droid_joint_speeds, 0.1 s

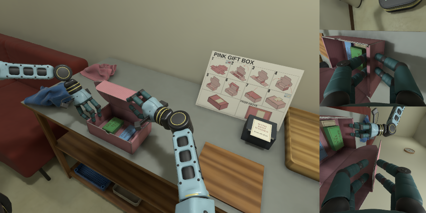R joints 43 48 -44 94 129 -44 -78, 559 -79 208, 30 94 -16, -10 20 97, 16, tips 19 -16 131, 19 16 130, -19 14 130, -19 -17 132. L joints 80 45 -94 85 113 -59 -61, 527 117 61, 0 -55 -83, 0 83 -55, 7, tips 19 11 129, 19 -12 130, -19 -12 130, -19 11 130. Torso joints 663. Base. Camera 126 -387 614, 70 33 -63, 46 -89 5

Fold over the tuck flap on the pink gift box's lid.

[0.00, 0.00, 0.00, 0.00, 0.00, 0.00, 0.00, 0.72, 0.000, 0.000, 0.000, 0.000, 0.011, 0.000, 0.000, -0.013, 0.005, 0.000, 0.000, 0.000, 0.00, 0.00, 0.00, 0.00, 0.00, 0.00, 0.00, 1.00, 0.000, 0.000, 0.000, 0.000, 0.000, 0.000, 0.000, 0.000, 0.000, 0.000, 0.000, 0.000, 0.000, 0.000, 0.000, 0.00]
